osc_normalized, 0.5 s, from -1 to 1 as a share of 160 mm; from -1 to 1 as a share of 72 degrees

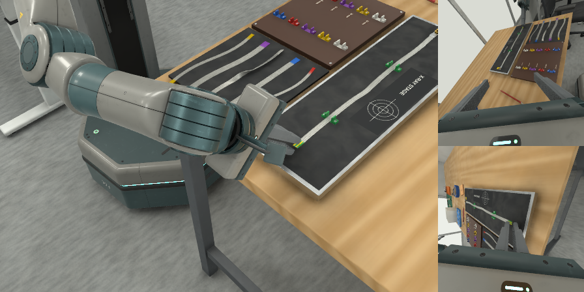R 772 -255 839, 7 70 -71, -7 -71 -70, 10. L 605 362 983, 51 -65 -57, -86 -41 -30, 128. Camera 1043 -678 1394, -48 46 -75, 74 67 -6

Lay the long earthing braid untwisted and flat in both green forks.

[-0.242, -0.129, 0.453, 0.003, 0.001, -0.002, 0.01, -0.002, -0.001, 0.001, 0.000, 0.000, 0.000, -1.00]
